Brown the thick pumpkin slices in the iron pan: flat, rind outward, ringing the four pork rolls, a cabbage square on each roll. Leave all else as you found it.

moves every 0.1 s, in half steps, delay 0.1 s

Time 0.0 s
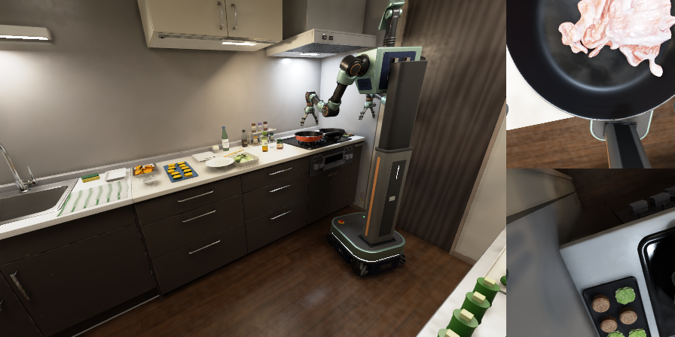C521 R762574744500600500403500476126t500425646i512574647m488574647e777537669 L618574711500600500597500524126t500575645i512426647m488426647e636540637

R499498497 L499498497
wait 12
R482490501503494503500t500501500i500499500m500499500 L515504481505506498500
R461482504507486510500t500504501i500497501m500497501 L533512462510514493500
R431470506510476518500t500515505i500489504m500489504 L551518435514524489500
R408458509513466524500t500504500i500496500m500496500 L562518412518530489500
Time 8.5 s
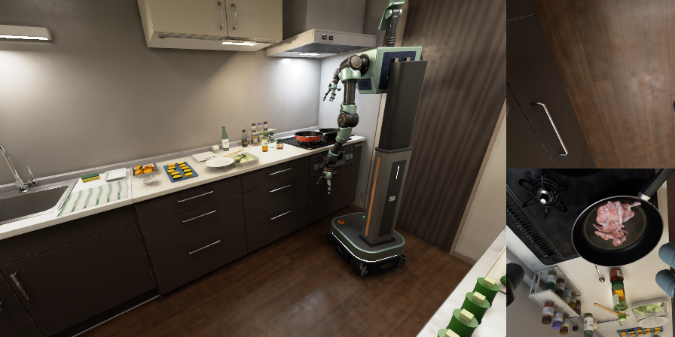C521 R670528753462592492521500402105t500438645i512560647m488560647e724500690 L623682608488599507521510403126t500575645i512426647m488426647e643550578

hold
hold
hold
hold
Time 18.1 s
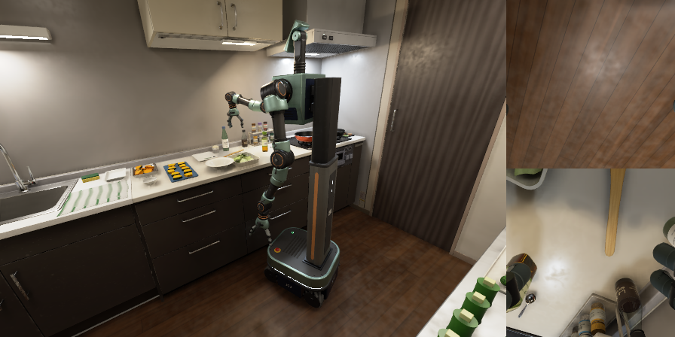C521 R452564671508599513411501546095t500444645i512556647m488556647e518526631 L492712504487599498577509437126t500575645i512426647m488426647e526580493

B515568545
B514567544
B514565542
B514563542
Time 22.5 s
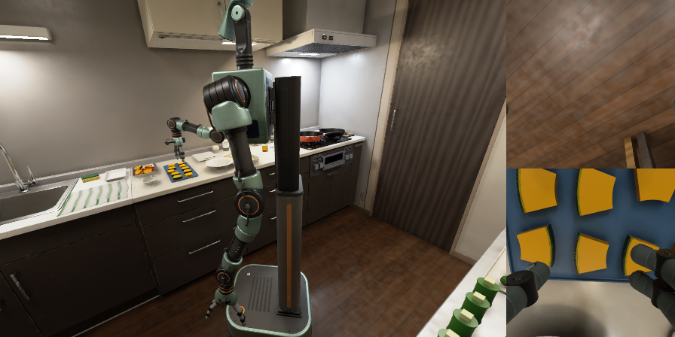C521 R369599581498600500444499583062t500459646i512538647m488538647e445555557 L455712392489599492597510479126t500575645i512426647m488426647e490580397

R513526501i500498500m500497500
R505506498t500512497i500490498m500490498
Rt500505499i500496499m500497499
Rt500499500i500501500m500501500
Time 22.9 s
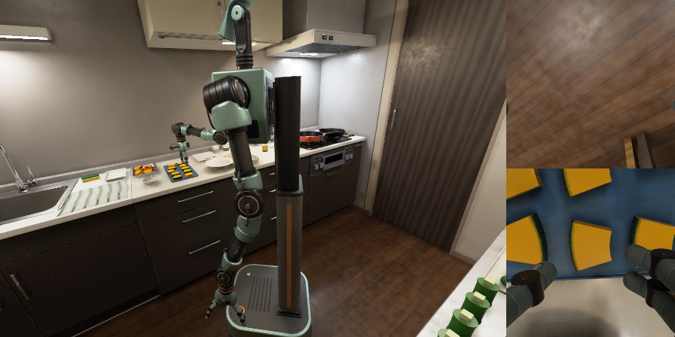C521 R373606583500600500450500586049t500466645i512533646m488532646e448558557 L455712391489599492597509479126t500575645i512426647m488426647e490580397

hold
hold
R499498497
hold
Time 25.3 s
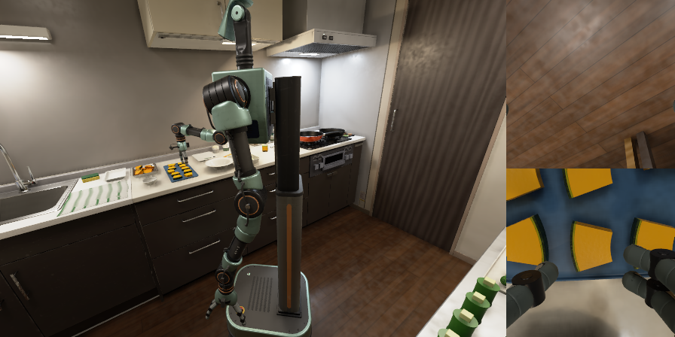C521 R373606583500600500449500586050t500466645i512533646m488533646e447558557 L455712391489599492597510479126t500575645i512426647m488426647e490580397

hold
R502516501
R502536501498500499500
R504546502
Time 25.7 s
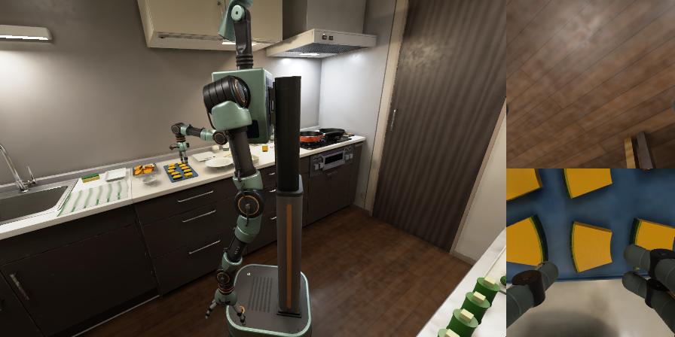C521 R372608583500600500449500586050t500466645i512533646m488533646e447558557 L455712391489599492597510479126t500575645i512426647m488426647e490580397

R504544502
R504534502
R503520499
R501508498
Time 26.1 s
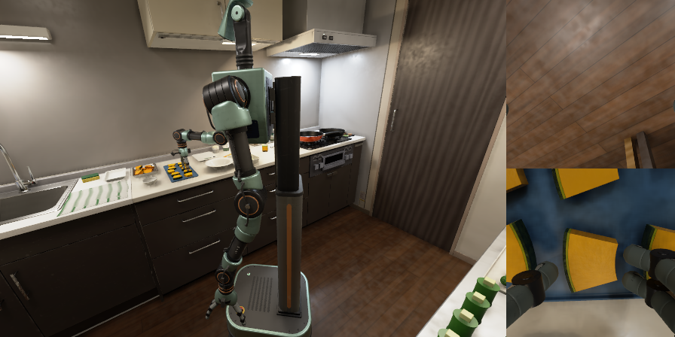C521 R373617583501600499449501586050t500466645i512533646m488533646e447558556 L455712392489599492597510479126t500575645i512426647m488426647e490580397

hold
hold
hold
hold
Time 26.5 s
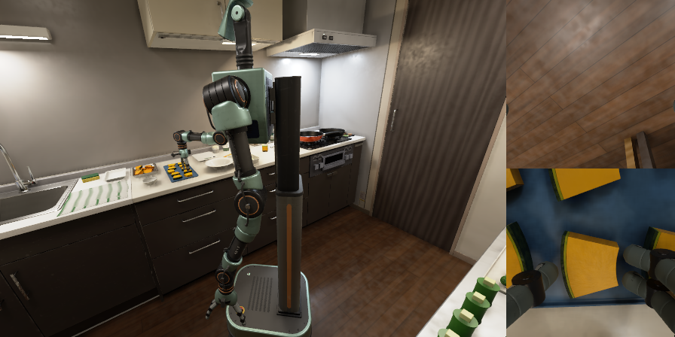C521 R373619583500600499449501586050t500466645i512533646m488533646e447558556 L455712391489599492597510479126t500575645i512426647m488426647e490580397

hold
R503502499502500501500
R503504499
R501504498
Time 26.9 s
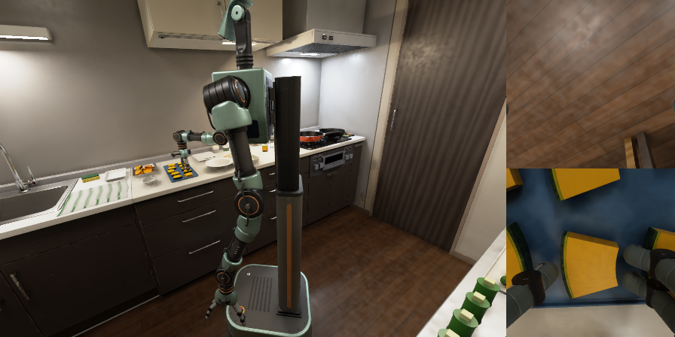C521 R373619583500600500449500586050t500466645i512533646m488533646e448559556 L455712391489599492597510479126t500575645i512426647m488426647e490580397

R501506498
R501506498
R503506499
R503498499
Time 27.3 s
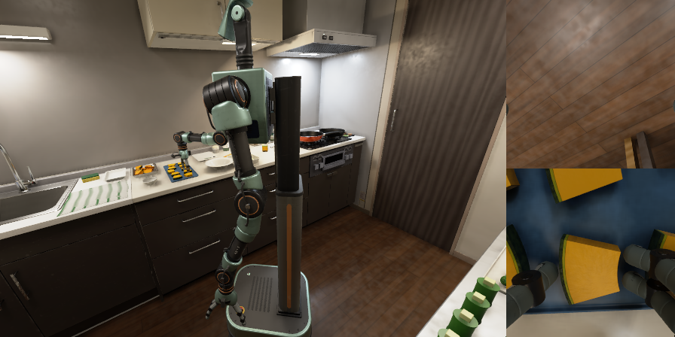C521 R373621583500600500449500586050t500466645i512533646m488533646e447559556 L455712391489599492597510479126t500575645i512426647m488426647e490580397

hold
Rm500501500
hold
hold
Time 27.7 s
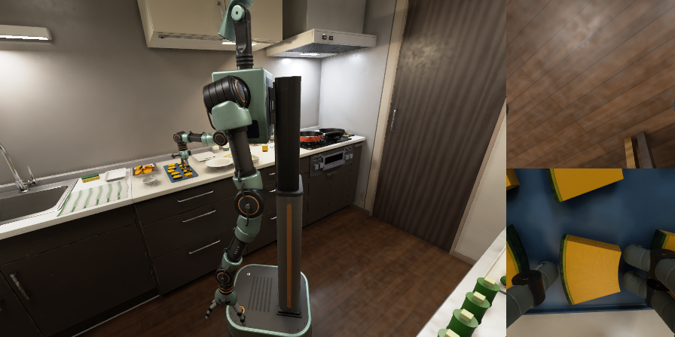C521 R373621583500600500449500586050t500466645i512533646m488533646e448559556 L455712391489599492597510479126t500575645i512426647m488426647e490580397

hold
hold
hold
hold
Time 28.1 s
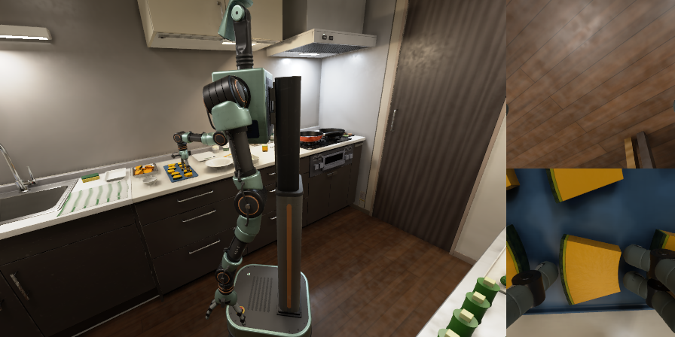C521 R373621583500600500449500586051t500466645i512533646m488533646e448559556 L455712391489599492597510479126t500575645i512426647m488426647e490580397

R502496501499498502500t500504500i500496500m500496500
Rt500505500i500495500m500495500
R503498499500500500500
Rt500501500i500495500m500495500
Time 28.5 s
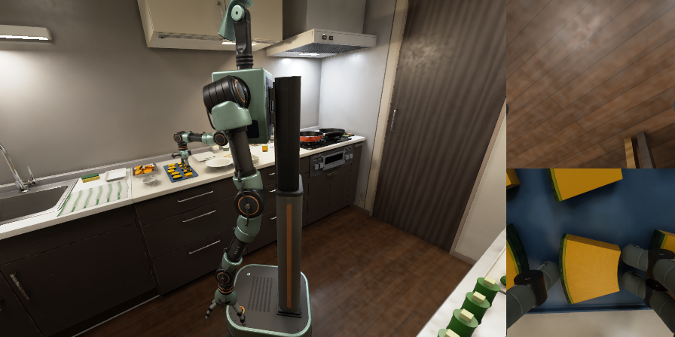C521 R373621583499600500449500586046t500468645i512531646m488531646e448559556 L455712391489599492597510479126t500575645i512426647m488426647e490580397

Rt500502500i500499500m500499500
Rt500506499i500497499m500497499
Rt500507498i500497499m500497499
Ri500495499m500496499
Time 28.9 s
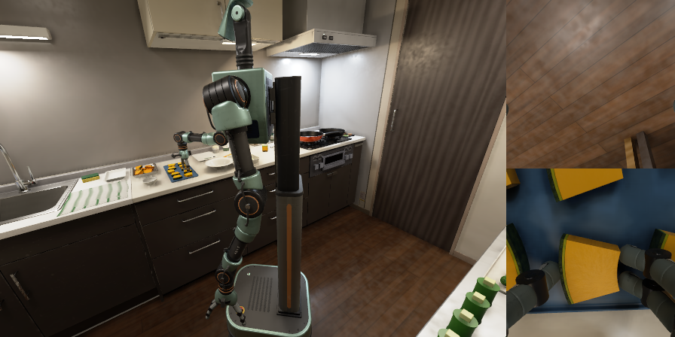C521 R373621583500600500449500586044t500469646i512530647m488530647e448559556 L455712391489599492597510479126t500575645i512426647m488426647e490580397

Rt500506499m500495499
hold
hold
hold
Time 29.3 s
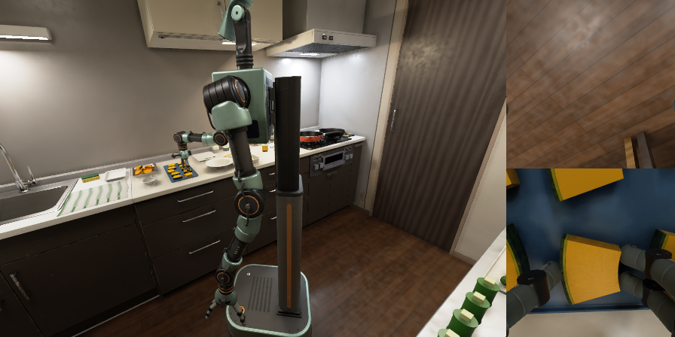C521 R373621583500600500449500586043t500470645i512530646m488530646e448559556 L455712391489599492597510479126t500575645i512426647m488426647e490580397

hold
R502490501
R502482501
R500470500
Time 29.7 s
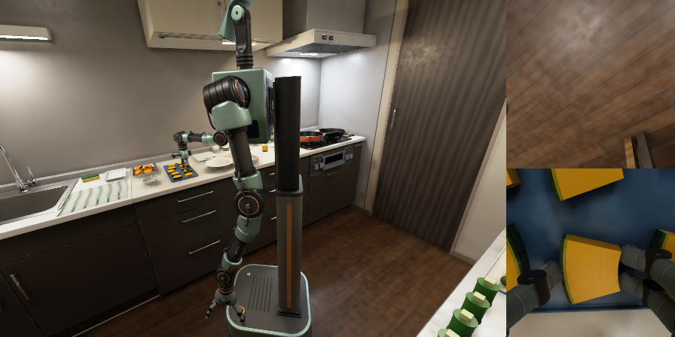C521 R373620583500600500449500586043t500470645i512529646m488530646e448559556 L455712391489599492597510479126t500575645i512426647m488426647e490580397

R500458500500496500500
R495438506500474504500
R489424515500450509500
R491418520500434509500
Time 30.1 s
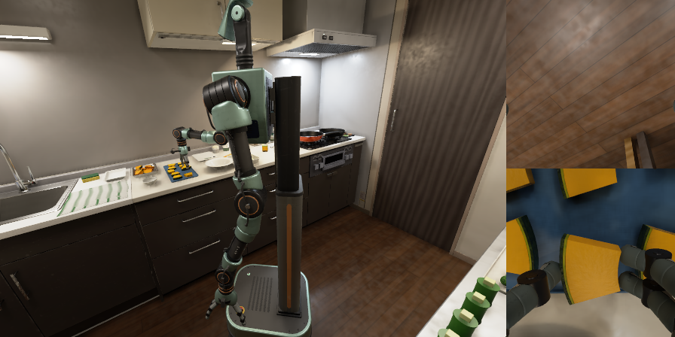C521 R372611584498600500442499581043t500470645i512529646m488530646e448558557 L455712391489599492597510479126t500575645i512426647m488426647e490580397

R497420525503424508500
R506426531505422509500
R514426537506420507500
R527434543506420505500
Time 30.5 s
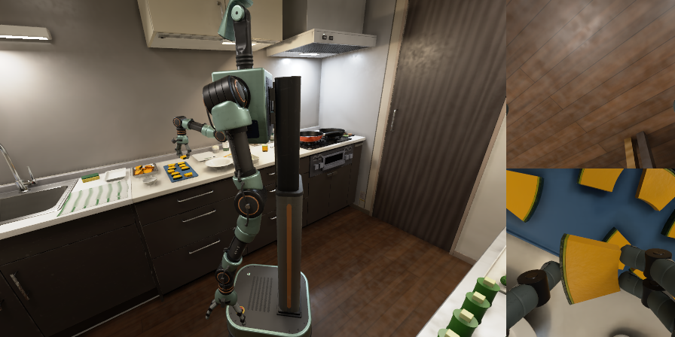C521 R371594590492600499408493539043t500470645i512529646m488530646e448554564 L455712391489599492597509479126t500575645i512426647m488426647e490580397

R535442549507422503500
R542452557508420501500
R547462561509420500500
R552474559510424498500
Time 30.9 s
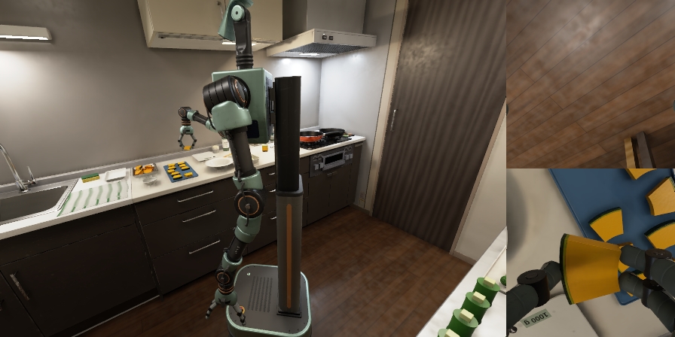C521 R377581601489599499403489479043t500470645i512529646m488530646e453550574 L455712392489599492597510479126t500575645i512426647m488426647e490580397

R553480557509428495500
R542488543506446496500
R529492528505464498500
R514494513503482499500
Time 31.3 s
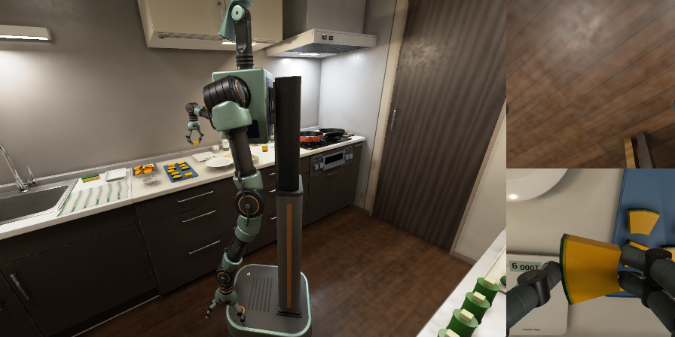C521 R388577613492600500425494434043t500470645i512529646m488529646e461546582 L455712392489599492597510479126t500575645i512426647m488426647e490580397

R505496502
hold
hold
hold
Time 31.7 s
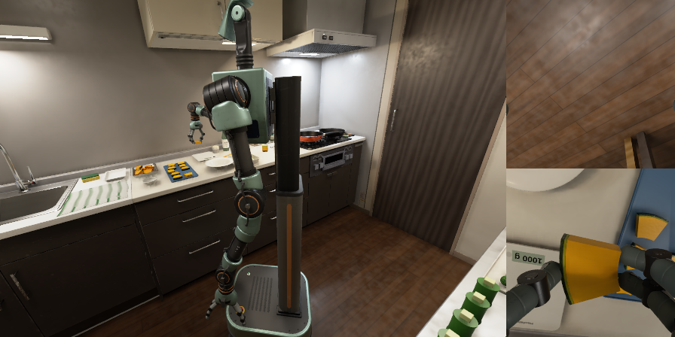C521 R389577615492600500431495428043t500470645i512529646m488529646e462546584 L455712392489599492597509479126t500575645i512426647m488426647e490580397

hold
B499498498
B498493495
R503498499500498500500 B495486492
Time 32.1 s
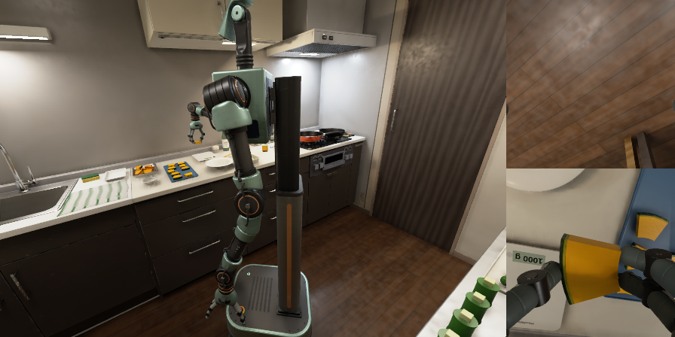C521 R390577615492600500430495428043t500470645i512529646m488529646e462546584 L455712392489599492597509479126t500575645i512426647m488426647e490580397

B493480488
B491475483
B489469479
B487464476
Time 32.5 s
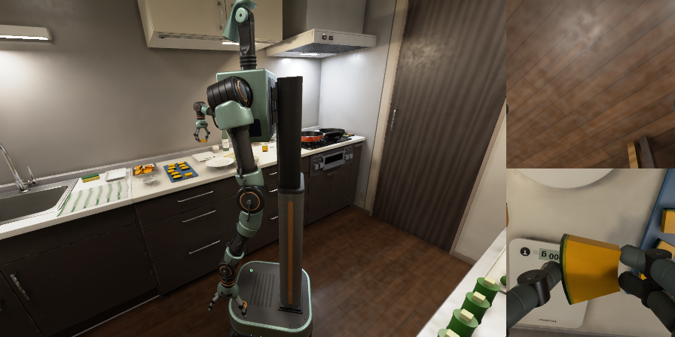C521 R400577626493600501429495430043t500470645i512529646m488529646e471546593 L456712401488599493597510476126t500575645i512426647m488426647e492580405

B485459473
B483455470
B481450467
B480446464
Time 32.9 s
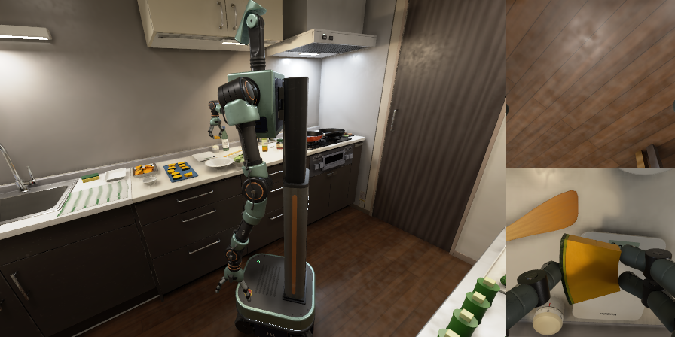C521 R423577651493600501423495436043t500470645i512529646m488529646e491546611 L461712421488599494594509468126t500575645i512426647m488426647e497580422

B478442462
B477441461
B476439459
B475435456
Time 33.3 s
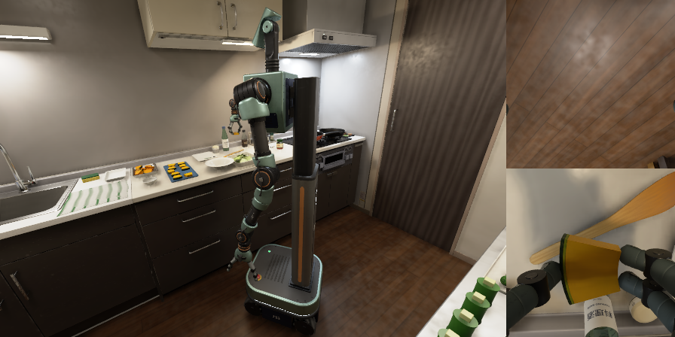C521 R459577682493600502416495446043t500470645i512529646m488529646e522546634 L471712449487599495590509457126t500575645i512426647m488426647e506580446

B475434456
B474433455
B474434456
B474433455
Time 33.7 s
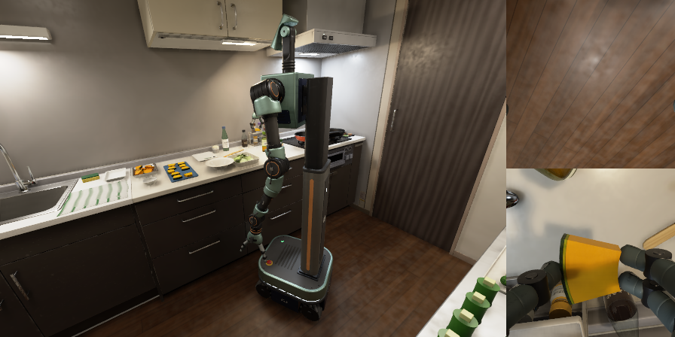C521 R506577712493600503410495457043t500470645i512529646m488529646e562546656 L486712480487599497583509445126t500575645i512426647m488426647e521580472

B474433455
B475435456
B475436457
B476438459
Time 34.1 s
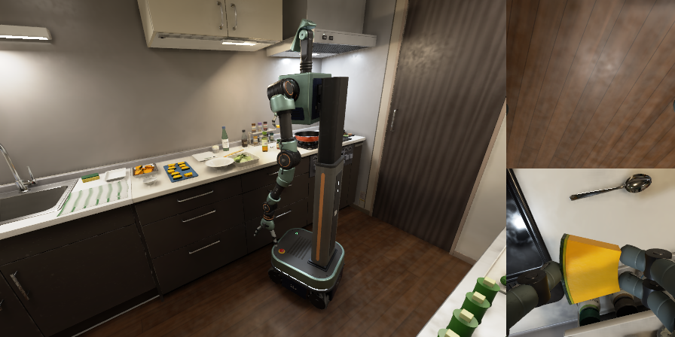C521 R557577735493600504405495470043t500470645i512529646m488529646e605546672 L505712508486599499575509434126t500575645i512426647m488426647e539580496

B478442461
B478443462
B481448466
B482452468
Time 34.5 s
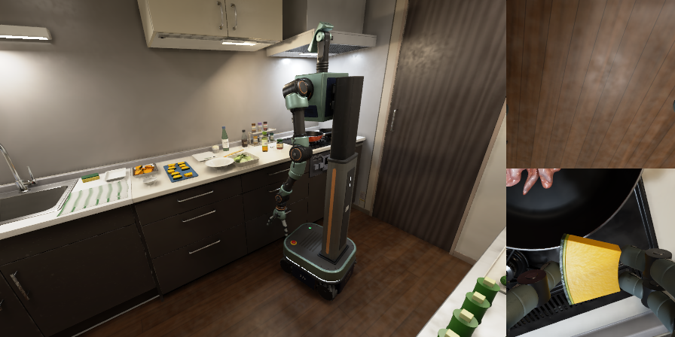C521 R606577751494600504402495482043t500470645i512529646m488529646e645546682 L526712532486599500566509426126t500575645i512426647m488426647e557580515

B484456470
B485460473
B488466478
B489471481
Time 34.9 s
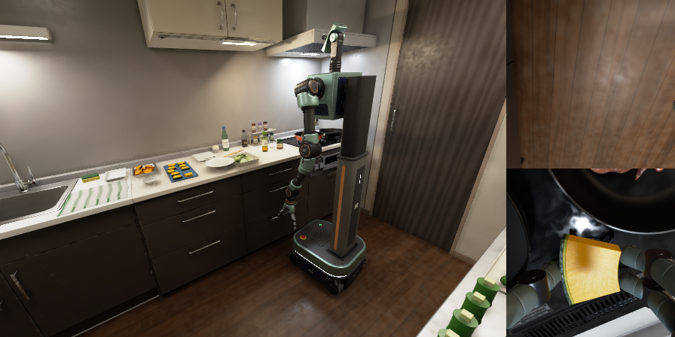C521 R642577758494600505401495491043t500470645i512529646m488529646e675546686 L543712547486599502559510420126t500575645i512426647m488426647e573580528

B492477485
B494483488
B496488491
R497496497 B498494496
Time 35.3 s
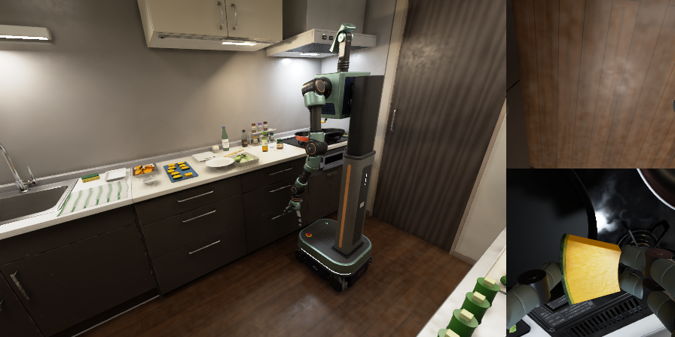C521 R663577761494600505400495496043t500470645i512529646m488529646e692546687 L553712555486599502555510417126t500575645i512426647m488426647e582580535

hold
hold
hold
hold
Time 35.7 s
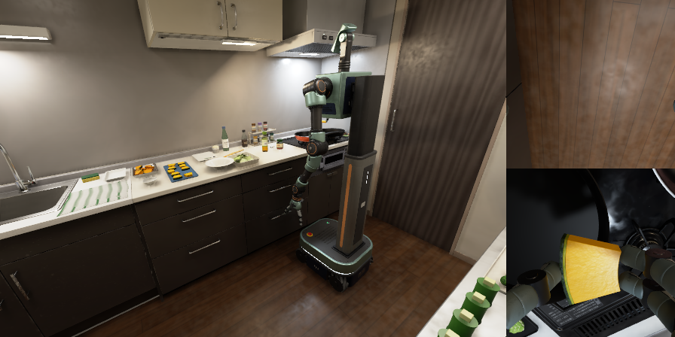C521 R665577761495600505400495497043t500470645i512529646m488529646e694546687 L554712556487599502555510417126t500575645i512426647m488426647e583580536

hold
hold
R522506499498502499500
R548516500496506498500
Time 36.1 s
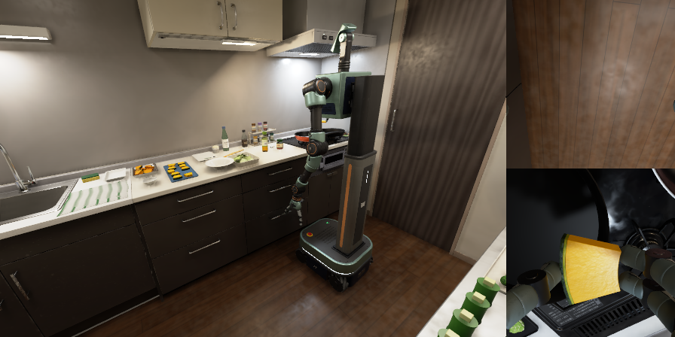C521 R665577761495600505400495497043t500470645i512529646m488529646e694546687 L554712556486599502555510417126t500575645i512426647m488426647e583580535

R586530500495512496500
R615538498493516490500
R627546496493518481500
R618548497495518473500
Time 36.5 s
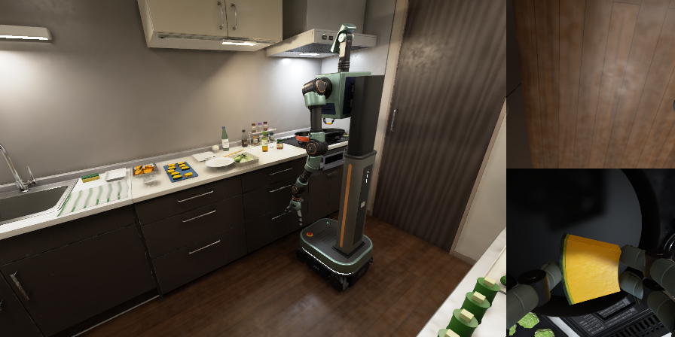C521 R683584761499600502400499505043t500470645i512529646m488529646e704543686 L554712556487599503555510417126t500575645i512426647m488426647e583580535

R572538496495514472500
R528524495497510477500
R504510495498504486500
hold
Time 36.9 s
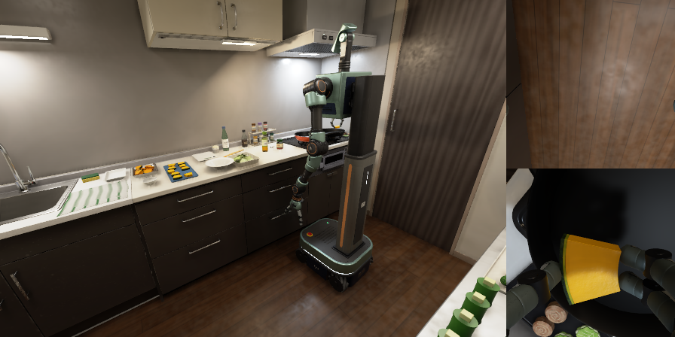C521 R701593761517599497403517516043t500470645i512529646m488529646e705544685 L554712556487599502555509417126t500575645i512426647m488426647e583580535

R499498497501500498500
R500498496
hold
hold
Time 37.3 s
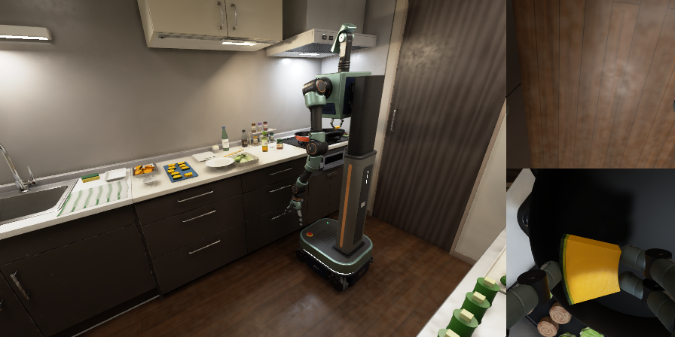C521 R701593761520598497403520516043t500470645i512529646m488529646e704544685 L554712556486599502555510417126t500575645i512426647m488426647e583580535

hold
hold
R508512493
R515526487
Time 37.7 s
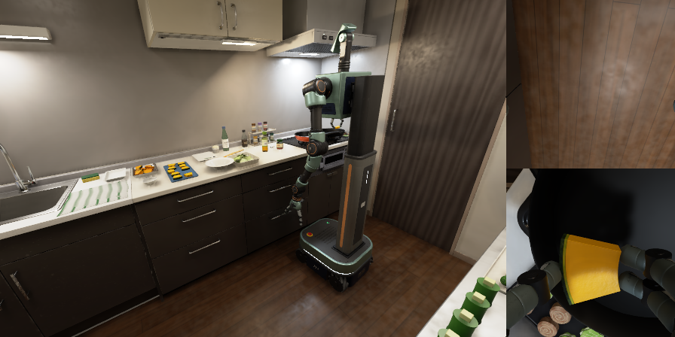C521 R701593761520598497403520516043t500470645i512529646m488529646e704544685 L554712556487599502555509417126t500575645i512426647m488426647e583580535

R517532486
R517534486
R511530490
R502522495
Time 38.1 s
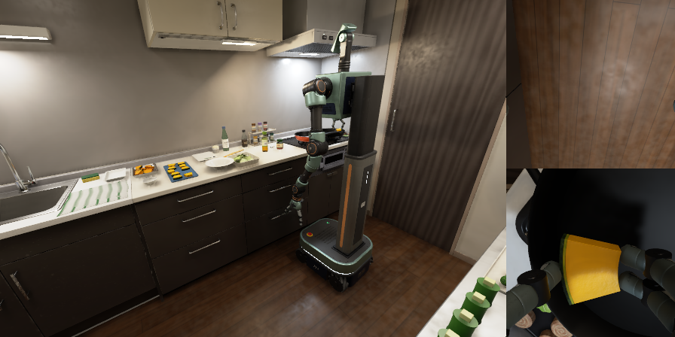C521 R704601758520598496403520516043t500470645i512529646m488529646e707546682 L554712556486599503555510417126t500575645i512426647m488426647e583580535

R499512497
hold
hold
hold
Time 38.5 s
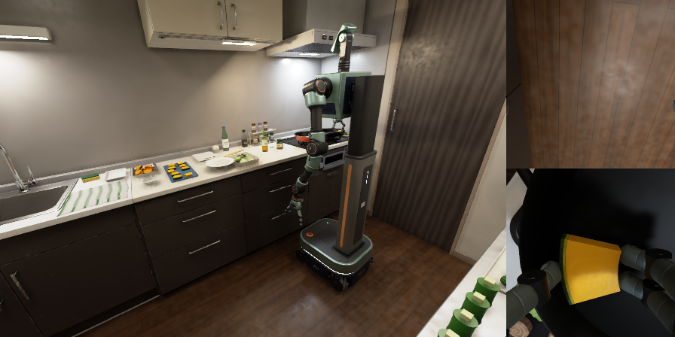C521 R705604758520598497403520516043t500470645i512529646m488529646e707547682 L554712556487599502555509417126t500575645i512426647m488426647e583580535

hold
hold
R500496496
hold
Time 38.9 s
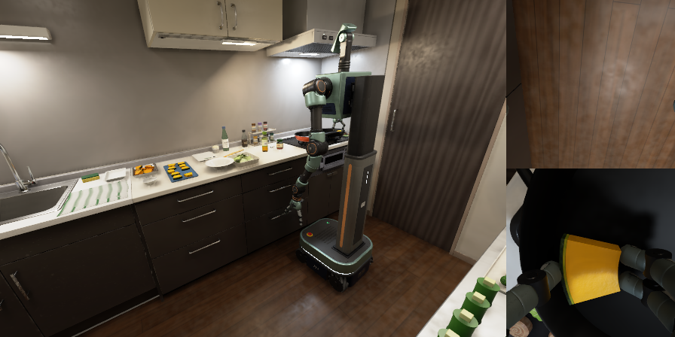C521 R705604758520598497403520516043t500470645i512529646m488529646e707547682 L554712556486599502555510417126t500575645i512426647m488426647e583580535

hold
hold
hold
R500498500502502501500
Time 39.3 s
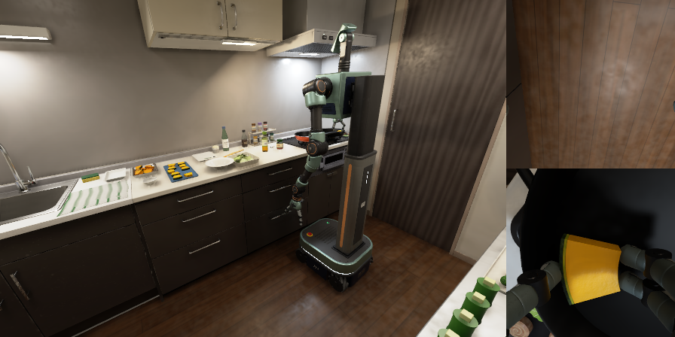C521 R705604758520598497403520516043t500470645i512529646m488529646e707547681 L554712556487599502555510417126t500575645i512426647m488426647e583580535

R500502500
R499504497
R499506497
R499506497
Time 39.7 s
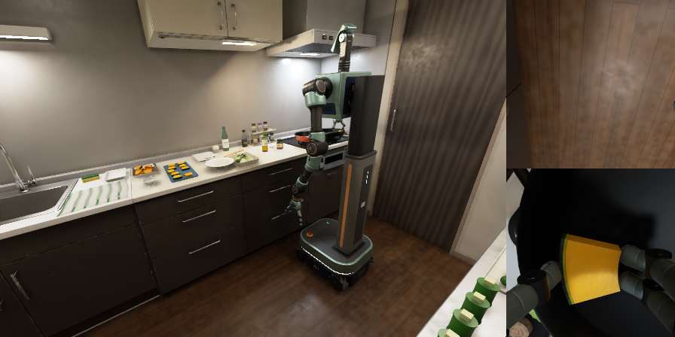C521 R705605758519598497403519517043t500470645i512529646m488529646e707547681 L554712556487599502555510417126t500575645i512426647m488426647e583580535

R499504497
R499504497
R499506497
R501496498
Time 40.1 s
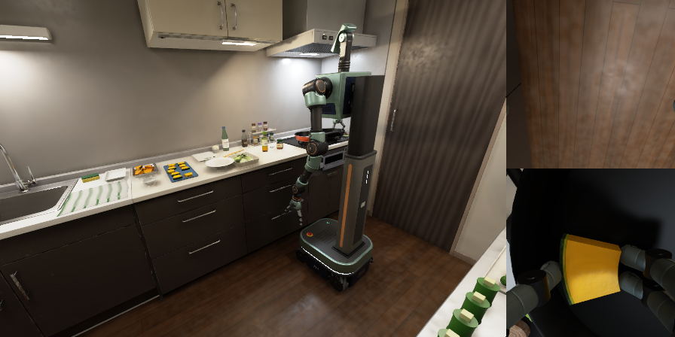C521 R705607758519598497403519517043t500470645i512529646m488529646e706548681 L554712556487599502555510417126t500575645i512426647m488426647e583580535

R502496496t500507498i500497500m500497500
hold
hold
hold
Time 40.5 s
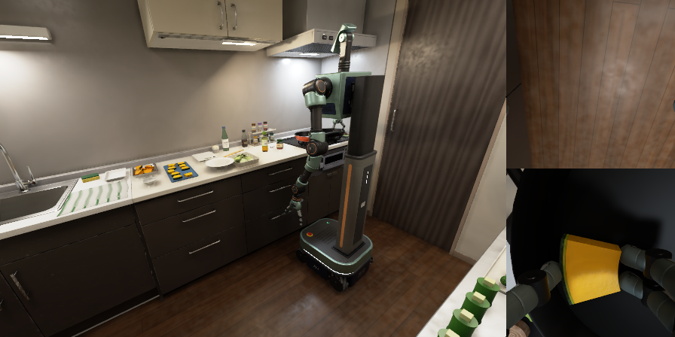C521 R705606758519598497403519517043t500470645i512530646m488530646e706548681 L554712556487599502555510417126t500575645i512426647m488426647e583580536

hold
Ri500495499m500495499
hold
hold
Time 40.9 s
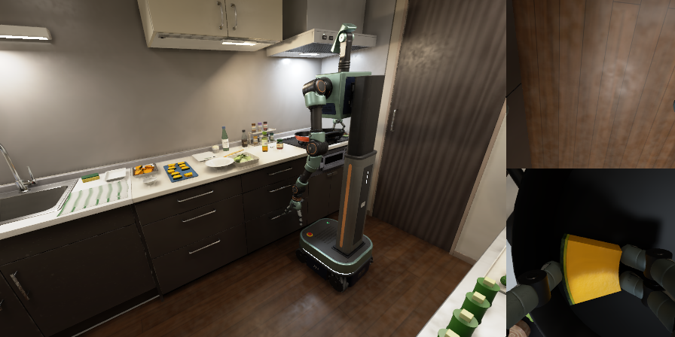C521 R705606758519598497403519517043t500470645i512530647m488530647e706548681 L554712556487599503555510417126t500575645i512426647m488426647e583580535

Rt500505499i500496499m500496499
Rt500502500i500498500m500499500
Rt500499500i500501500m500501500
Rt500498500i500502500m500502500
